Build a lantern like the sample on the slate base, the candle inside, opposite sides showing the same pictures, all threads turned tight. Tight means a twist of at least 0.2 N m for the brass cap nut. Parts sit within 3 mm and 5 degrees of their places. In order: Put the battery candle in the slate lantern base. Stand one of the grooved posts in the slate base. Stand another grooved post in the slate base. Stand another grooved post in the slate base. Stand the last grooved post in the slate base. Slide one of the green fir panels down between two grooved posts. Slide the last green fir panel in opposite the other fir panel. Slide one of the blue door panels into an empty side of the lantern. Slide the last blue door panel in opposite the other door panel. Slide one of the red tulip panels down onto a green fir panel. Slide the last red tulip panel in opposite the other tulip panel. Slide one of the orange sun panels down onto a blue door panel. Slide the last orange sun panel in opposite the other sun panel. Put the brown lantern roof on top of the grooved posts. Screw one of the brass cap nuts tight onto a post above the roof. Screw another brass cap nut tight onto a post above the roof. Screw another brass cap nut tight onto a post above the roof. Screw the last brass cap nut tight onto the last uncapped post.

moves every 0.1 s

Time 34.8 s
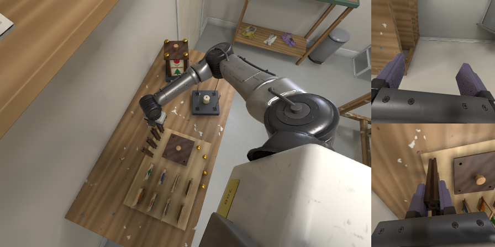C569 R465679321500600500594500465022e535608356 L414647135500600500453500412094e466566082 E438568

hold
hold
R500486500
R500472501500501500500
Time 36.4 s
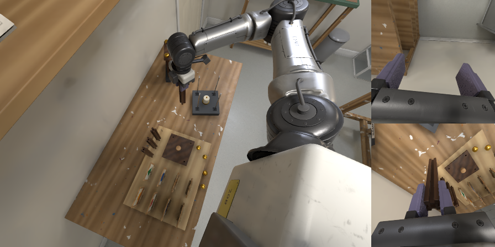C569 R500629345500600500557500418022e576577364 L414647135500600500453500412094e466566082 E438568

R543478530500517500500
R544481530500517500500
R545484531500517500500
R546487532500517500500e544477477
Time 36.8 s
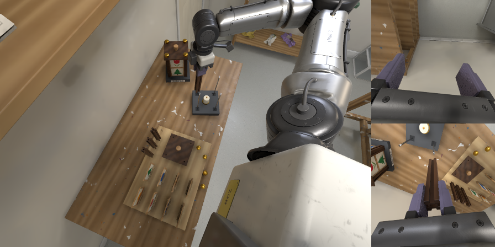C569 R516623356500600500538500407022e597565357 L414647135500600500453500412094e466566082 E438568

R547492533500517500500
R546497533500517500500
R546503533500517499500
R545508531500516500500
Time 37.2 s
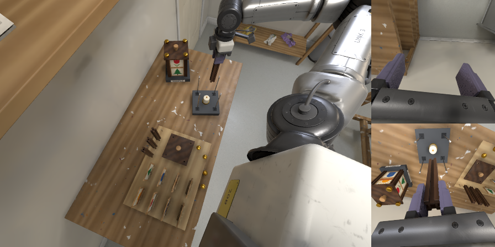C569 R538621371500600500511500401022e612556347 L414647135500600500453500412094e466566082 E438568

R537512525500514500500
R528512519501511500500
R515508511
hold
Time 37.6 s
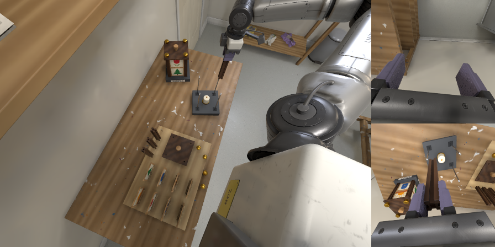C569 R548625378500600500499500400022e617553343 L414647135500600500453500412094e466566082 E438568

hold
hold
hold
R500501506
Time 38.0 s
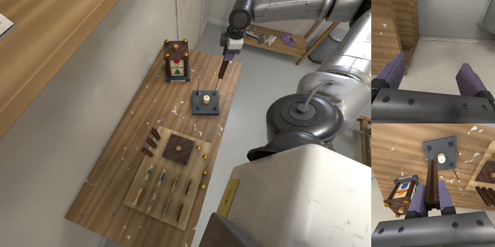C569 R548625378500600501499501400022e617553343 L414647135500600500453500412094e466566082 E438568

R501503513
R501505514
R501506510
R500506505 L500500500
